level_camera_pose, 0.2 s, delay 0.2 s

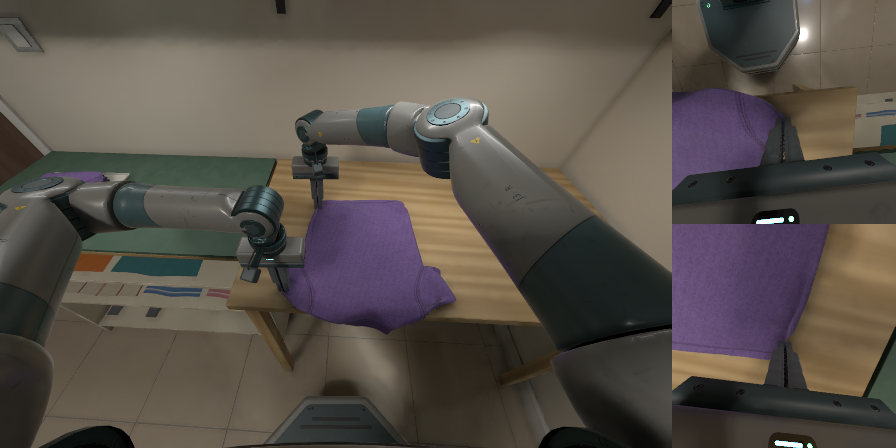R -57 558 585, 0 100 0, -100 0 1, 3. L -128 557 296, 0 100 1, -100 0 1, 3. Base. Head 0 48. Camera 573, 0 75 67, 100 0 0
R486640396500600500400500501003 L468639324500600501400500501003 B500500500 E500500

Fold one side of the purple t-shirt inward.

R486638396496600500400496501000 L469636324497600501400497501003
